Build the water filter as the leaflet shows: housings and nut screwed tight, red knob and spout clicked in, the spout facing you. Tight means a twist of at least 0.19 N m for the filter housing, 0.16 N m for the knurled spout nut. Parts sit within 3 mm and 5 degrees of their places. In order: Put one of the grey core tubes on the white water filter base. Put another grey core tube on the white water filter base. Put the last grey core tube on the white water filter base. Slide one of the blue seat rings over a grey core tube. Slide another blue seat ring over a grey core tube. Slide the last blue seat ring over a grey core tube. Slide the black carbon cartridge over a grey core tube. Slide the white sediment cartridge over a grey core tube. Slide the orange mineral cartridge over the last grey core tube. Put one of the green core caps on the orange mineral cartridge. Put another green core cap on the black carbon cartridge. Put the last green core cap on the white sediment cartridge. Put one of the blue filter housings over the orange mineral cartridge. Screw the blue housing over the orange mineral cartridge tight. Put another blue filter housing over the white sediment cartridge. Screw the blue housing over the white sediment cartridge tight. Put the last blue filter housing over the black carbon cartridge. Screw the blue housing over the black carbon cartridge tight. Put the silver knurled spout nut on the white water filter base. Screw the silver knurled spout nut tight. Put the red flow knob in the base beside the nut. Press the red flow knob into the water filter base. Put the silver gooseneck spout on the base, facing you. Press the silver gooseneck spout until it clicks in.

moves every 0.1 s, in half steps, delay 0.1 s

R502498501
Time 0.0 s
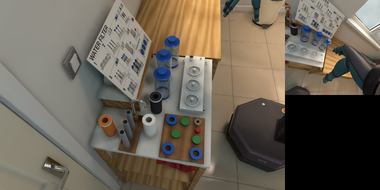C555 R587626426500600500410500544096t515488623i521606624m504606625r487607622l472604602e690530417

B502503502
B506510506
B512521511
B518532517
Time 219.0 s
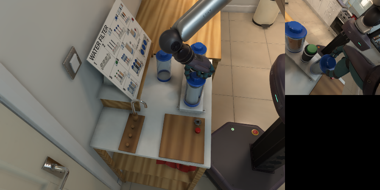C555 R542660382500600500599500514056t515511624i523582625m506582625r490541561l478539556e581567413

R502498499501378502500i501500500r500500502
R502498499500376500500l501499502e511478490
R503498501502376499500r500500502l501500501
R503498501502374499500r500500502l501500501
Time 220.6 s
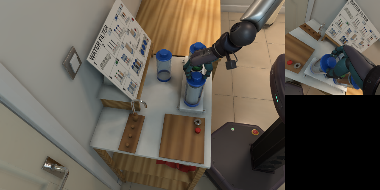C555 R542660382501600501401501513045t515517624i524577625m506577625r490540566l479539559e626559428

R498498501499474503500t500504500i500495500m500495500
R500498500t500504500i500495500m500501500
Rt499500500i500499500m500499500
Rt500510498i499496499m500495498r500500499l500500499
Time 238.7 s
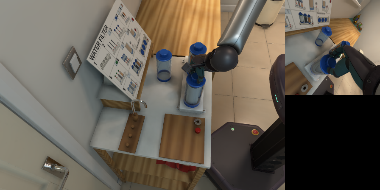C555 R541661382499600500490500600035t515521624i524571625m506572625r490542556l478542551e590561414

R504500499499626498500t502517497i499490498m500492498
R504500499500626500500r499502499e466534499
R502500499500624500500
R502500499500624500500t502518496r500501500
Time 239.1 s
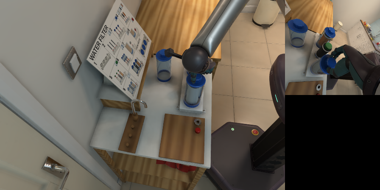C555 R542662382500600500560500580036t515521624i524571625m506572625r490542556l478542551e581566411

R502500499499620498500t502519495i498489497m500491497
R504500499500610500500t502518496i498490498
R504500499500590500500t501517496m500492498
R504500499500556500500e510486499
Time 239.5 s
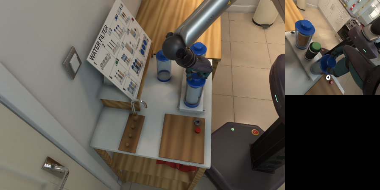C555 R541662382500600500598500522036t515521624i524571625m506572625r490543556l478542551e580570414

Rt501520495i499489497m500491497e502470474
Rt502523494i499488497m499490497e497456453
Re494456445
R502498499500506500500t501511498i499495499m500495499e498466456
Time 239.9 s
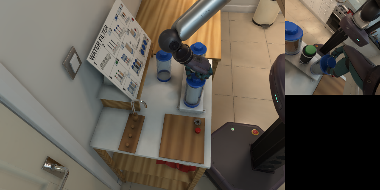C555 R542662382500600501600500497035t515521624i524570625m507571625r490543556l478542551e581566412

R502498499500516500500t500499500i499501500m501500500e501482477
R502498499498518501500t500497500i499503500m500503500
R502498499498510501500t500496500i500505500m500505500
R502500499500494500500t500492500i500510500m500509500r500498502l500499502
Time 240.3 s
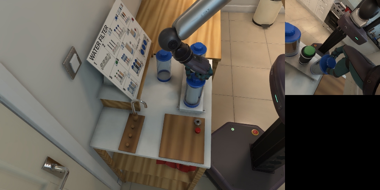C555 R542662382500600500599500490039t515518624i524572625m507573625r490543556l478542551e582561406

R503500501500480500500m500507500r500498504
R502500499500458500500t500496500i500505500r500498507l501498506
R502498499500436500500l501499503
R502498499500408500500t500501500r500500503
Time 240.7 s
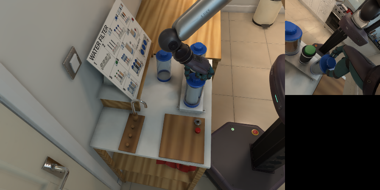C555 R542662382500600500600500499055t515511624i524581625m507581625r490541560l478541554e581561406

R502498499500388500500r500500502l501499503
R502500499500374500500r500500502
R502498499501370502500
R503498501501368502500r500500502l500500502
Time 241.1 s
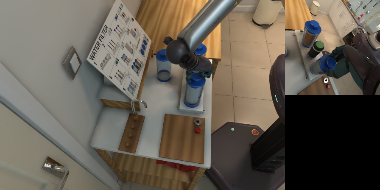C555 R542662382500600499583500556054t515512624i524581625m507581625r490541564l479539558e580559402

R503498501501368502500l500500501
R503498501502366499500
R503498501502366499500e568460509
R502498499500368500500
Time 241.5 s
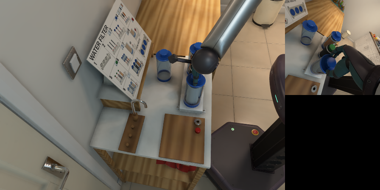C555 R541662382500600500519500598054t515512624i524581625m507581625r490541566l479539560e587552399

R503498501500368500500
R504498501500368500500
R504498501501368502500e611472524
R504500499498368501500
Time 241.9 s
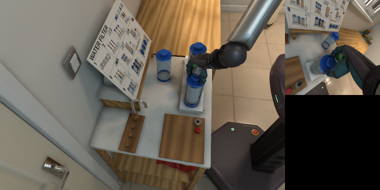C555 R541662382501600500444500583054t515512624i524581625m507581625r490541566l479539560e602545402

R503500501498368501500
R503498501498370501500
R501498502499376503500
R499496503499378503500
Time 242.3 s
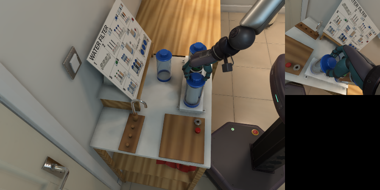C555 R542662381501600501402501519054t515512624i524581625m507581625r490541566l479539560e619542406

R497496503499376503500
R499494503498372501500
R501498504497370499500
R504500505499368498500
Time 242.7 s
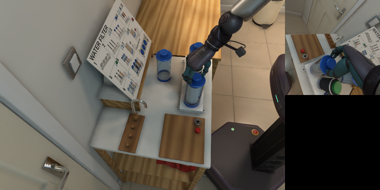C555 R541662381499600501415500447054t515512624i524581625m507581625r490541566l479539560e616540399

R504500505499368498500
R503500503499374498500t500505500i500495500m500495500
R501500504499388498500
R501500502499408498500t500505500i500495500m500495500
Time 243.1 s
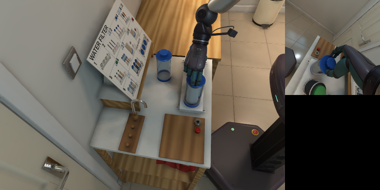C555 R542662381500600500477500403053t515513624i524581625m507580625r490541566l479539560e606546406

R500498500500434500500t500504500i500495500m500495500
R502498499500458500500t500504500i500495500m500495500
Rt500504500i500495500m500495500
Rt500499500i500495500m500498500
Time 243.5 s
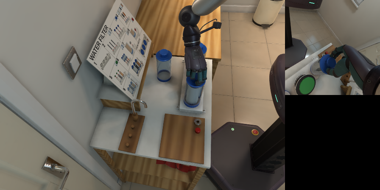C555 R542662382500600500522500402040t515519624i524574625m507573625r490541566l479539560e598552409

Ri500495500m500501500
Rt500508499i499497499m500496499
Rt501518496i499492498m500492497r500500497l500500498
R500500500500506500500t502523494i498490497m499489496l501500497
R500500500500518500500t503531491i498484496m499485495r500500497
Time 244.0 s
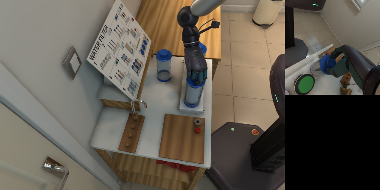C555 R542662382500600500525500403037t515520624i524571625m507572625r490541565l479539559e597552409

R502498499500538500500t503531491m499485495r500500497l501501497
R502498499500562500500t502531490i498483495m500485495r500500497
R502498499500586500500i498484495l500500498
R502498499501602502500r500500497l500500498
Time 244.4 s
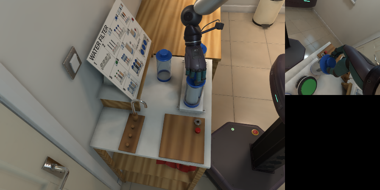C555 R542662382500600500507500400035t515521624i524570625m506571625r490541561l479540555e600550409

R502498499501612502500l500500498
R500498500501616502500
R500498500500616500500r500501498l500501498
R500498500500616500500
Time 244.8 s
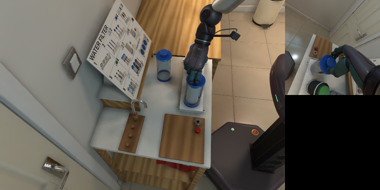C555 R542662382500600500447500415034t515521624i524570625m506571625r490541559l479540553e611543404

R500498500501614502500
R501500502501608502500t504534488m499485494r500501499l500501499
R503500501500596500500t505536487i498483495m499484494
R503498501500580500500t505540484i497481494m499482493e526530561
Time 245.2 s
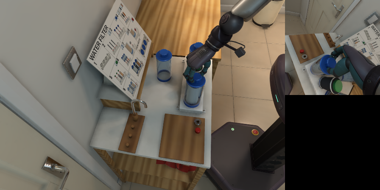C555 R541662382500600500405500467034t514521624i524570625m506571625r490542557l478541552e619540400

R503498501500568500500t505539485m500481493r499501499
R503498501501562502500t506541483i497479493m500480492
R503498501503560501500t507542482i497478493m500479491
R503498501503558501500e466506499
